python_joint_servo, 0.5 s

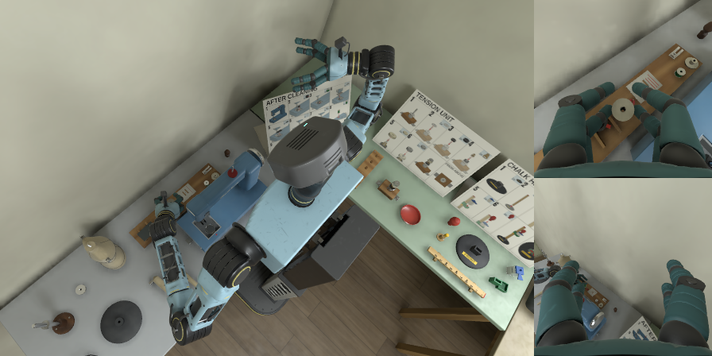R joints 12 61 66 142 -65 89 -79, 304 -266 614, 78 56 -28, 61 -79 10, 112, tips 19 -66 131, 19 66 131, -19 66 131, -19 -66 131. L joints -15 40 -14 116 46 -44 71, 440 184 88, 54 -45 -71, -64 -77 0, 22, tips 19 19 131, 19 -19 131, -19 -21 132, -19 22 132. Torso joints 806. Base. Camera -2 308 1290, 18 -35 -92, -73 -68 12
right.servo_j([0.218, 1.064, 1.145, 2.470, -1.140, 1.548, -1.371])
right.gripper.move(0.112)
right.move_thumb(0.019, -0.066, 0.131)
right.move_index(0.019, 0.066, 0.131)
right.move_middle(-0.019, 0.066, 0.131)
right.move_ring(-0.019, -0.066, 0.131)
left.servo_j([-0.261, 0.694, -0.246, 2.023, 0.796, -0.777, 1.245])
left.gripper.move(0.022)
left.move_thumb(0.019, 0.019, 0.131)
left.move_index(0.019, -0.019, 0.131)
left.move_middle(-0.019, -0.021, 0.132)
left.move_ring(-0.019, 0.022, 0.132)
torso.move(0.806)
base.move(0.000, 0.000, 0.000)

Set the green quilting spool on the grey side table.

left.servo_j([-0.597, 0.983, -0.025, 2.073, 1.257, -0.559, 0.907])
left.move_thumb(0.019, 0.020, 0.131)
left.move_middle(-0.019, -0.013, 0.129)
left.move_ring(-0.019, 0.014, 0.130)
